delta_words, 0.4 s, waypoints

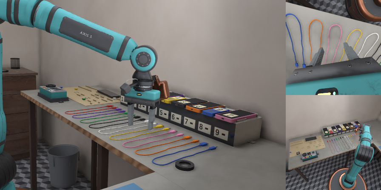R 7 293 946, -1 100 1, -89 -1 45, 65. Camera 360, 1 20 98, 100 -5 0

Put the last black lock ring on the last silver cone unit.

R right 110 down 8 near 145 ccw 28
